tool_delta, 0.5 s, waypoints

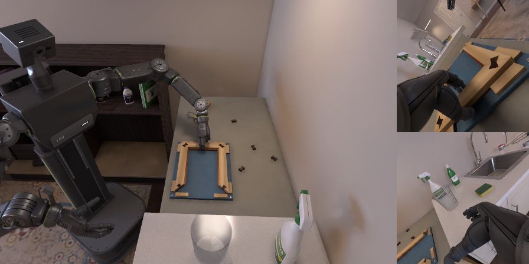R -290 647 365, 63 44 64, 60 25 -76, 81, tips 13 -10 103, 18 89 104, 3 90 105, -11 90 102, -24 88 86. L 16 862 871, 15 97 -18, 6 17 98, 41, tips 12 -14 105, 20 -68 105, 5 -67 105, -9 -36 47, -18 -35 43. Base. Camera 881, -1 66 75, 100 1 0

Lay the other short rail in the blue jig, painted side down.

R500500500500501500500 L495495471500500500510t500506500i500497500m500496500r500502507l500502506 B500500500
